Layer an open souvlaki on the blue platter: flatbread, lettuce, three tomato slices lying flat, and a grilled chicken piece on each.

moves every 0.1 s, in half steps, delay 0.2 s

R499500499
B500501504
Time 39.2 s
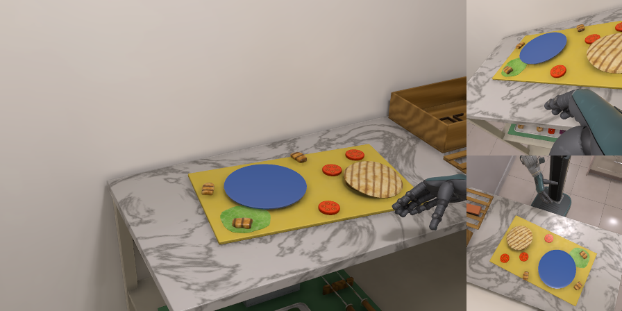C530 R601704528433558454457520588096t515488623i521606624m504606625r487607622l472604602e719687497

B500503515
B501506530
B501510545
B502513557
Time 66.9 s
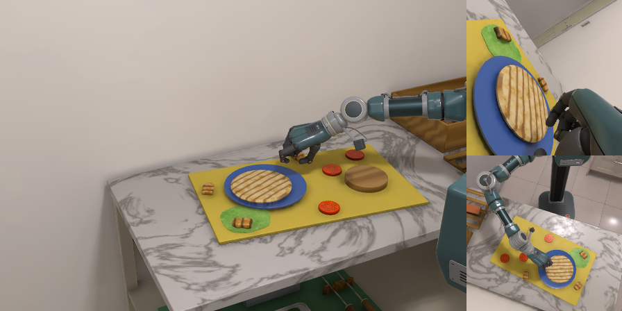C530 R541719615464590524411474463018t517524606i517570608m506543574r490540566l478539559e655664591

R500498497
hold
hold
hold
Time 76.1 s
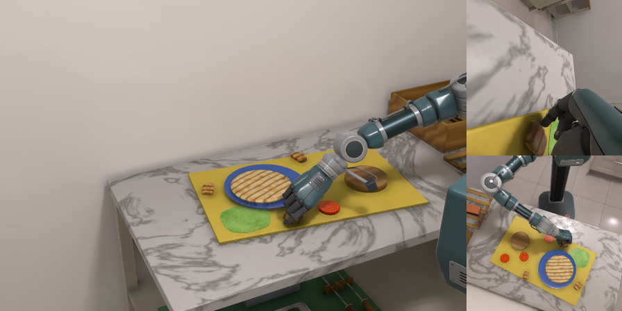C530 R537728569450582528450500413028t516517624i516577625m506543574r491540565l479540558e646658591

R500478497t499500500i499500500m500500501r500500501l500500501
hold
Rt500496501r500500502l500500502
hold
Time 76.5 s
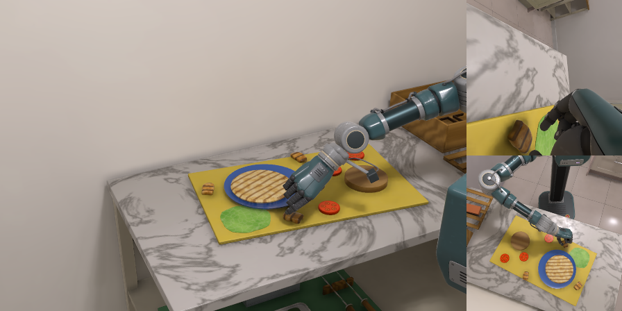C530 R537722569450582528450499413019t515523624i515571625m506543573r490540565l478539559e646655591

R498498496t500496500i500503500l501500500
R488492489500494500500t500491500i500509500
R474486484499488499500t500486500i500514500
R455492474497478497500t500483500i500517500
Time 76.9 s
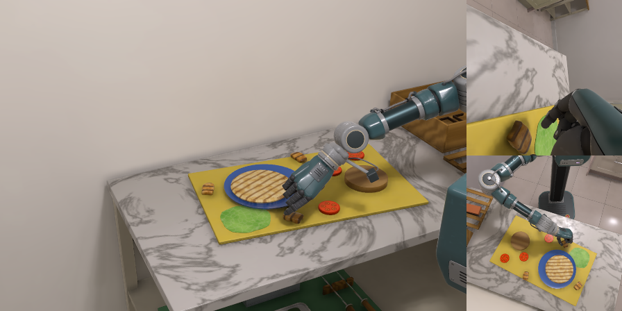C530 R536722568450582527452499413028t515517624i515576625m506543574r490540566l479539560e646655591

R438498466496470496500t500484500i500515500
R428504459494466494500
R425504459494464494500e402534478
R430504461496466496500
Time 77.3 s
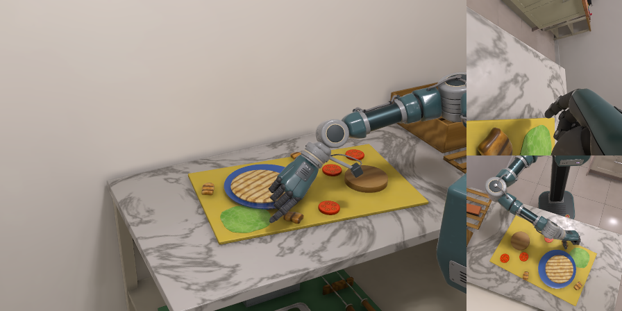C530 R524721562448584515469498405056t515498624i515596625m506543574r490540566l479539560e632663589

R437502462496468496500
R451502470497476497500
R467500480499484499500
R484500488
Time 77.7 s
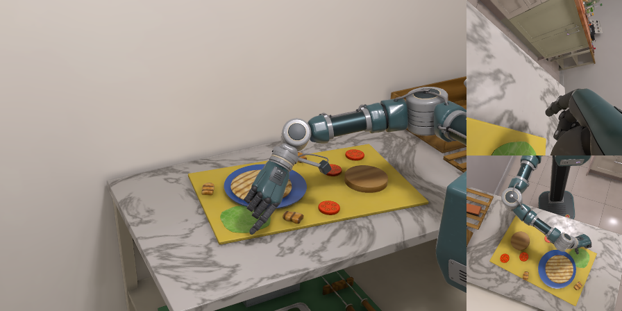C530 R511722554450586500491495400058t515497624i515596625m506543574r490540566l479539560e614668583

R496500496500498500500
hold
hold
hold
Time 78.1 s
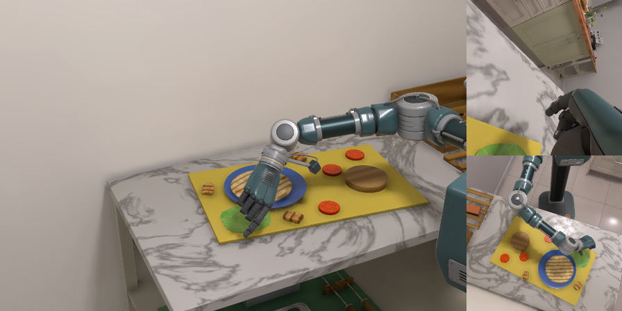C530 R509722553450586498495494400058t515497624i515596625m506543574r490540566l479539560e611669582

hold
R490512493
R483526489
R483536489
R490532490e484516490
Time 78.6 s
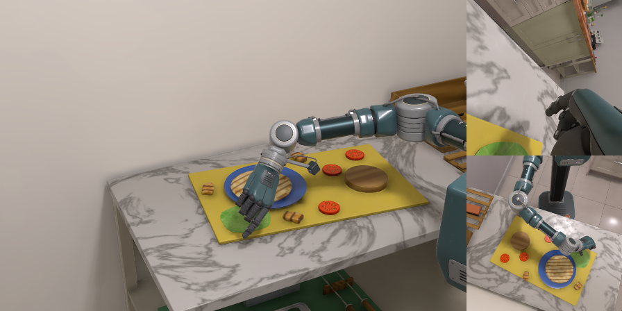C530 R507725552450586498495495400058t515497624i515596625m506543574r490540566l479539560e609671581

R500522480e493510496
R508512469e504502501
R512510462
R512504462t504507501i500497500
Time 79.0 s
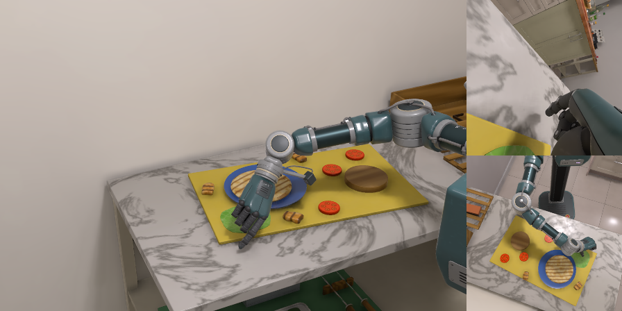C530 R507729549449586499494495400063t511492623i515596625m506543574r490540566l479539560e608672580

R508496474501500499500t505513501i500492500
R505488491504500498500t505516501i500488500
R503490506513500498500t503515501i500488500
R503494511520500500500t501514500i500488500
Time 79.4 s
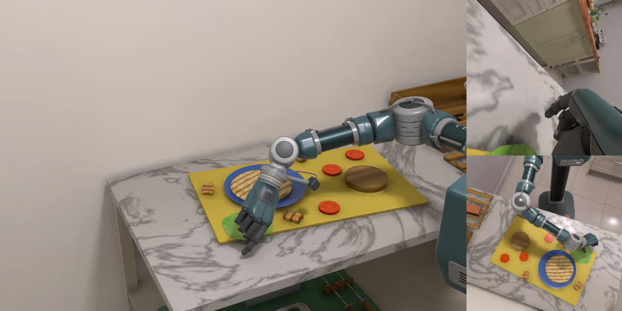C530 R508728545450587501495498400045t514505624i515586625m506543574r490540566l479539560e609670580

R500498511523500499500t500513500i500489500
R500498511523500499500t500502500i500498500
R502504510521500498500t501506499i501493499m500500498r500500499l500500499
R502508507516500498500t500501500i500497500m500501500r499500500l500499500e493478496
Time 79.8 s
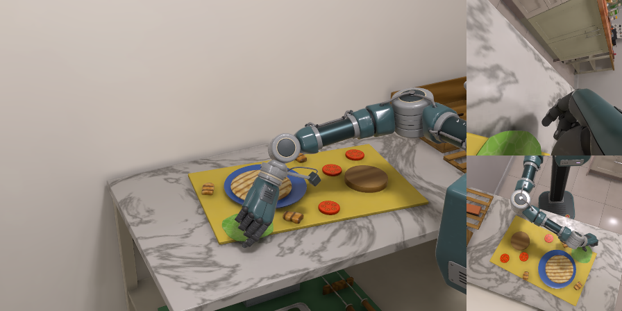C530 R508728549451586515495514401029t515516624i515577625m506543574r490540566l479539560e608664580

R500516503508500500500t500503500l500500501e489492495
R500522500t500502500i500498500m500500501l500500501
R501518499t501508499i501491498m500500498r500501498l500501498
Rt500501500i500499500m500499500r501500500l500500499
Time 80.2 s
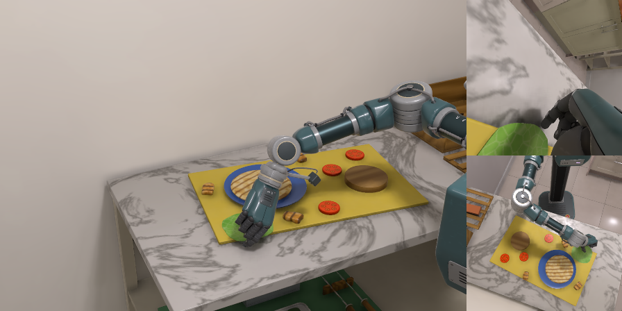C530 R508730549451585519495519402024t515519624i515572625m506544574r490540566l479539560e606662580

R501512499i501502501m500500501
Ri500506501r500500501l500500501
R500510497t502502501i500502501
R500508503503500497500t502507501i500498501
R500506506506500497500t502511501
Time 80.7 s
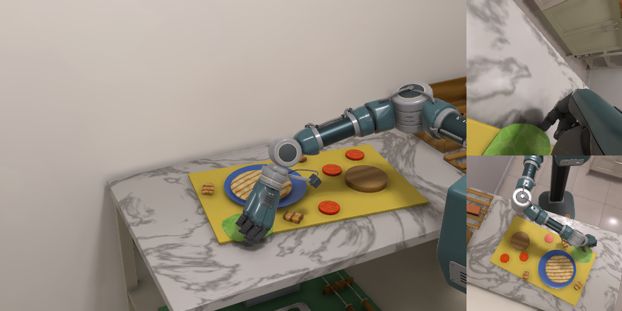C530 R508730550450585520494519402021t514521624i515569624m507543574r490540566l478539559e607662580

R500506508510500498500t501506500i500496500
R500508506511500500500t501507499i500494500
R499508504511500500500t501503499i500498500
R502508504510500498500t501507499i501495499m500500499r500500499l501500499
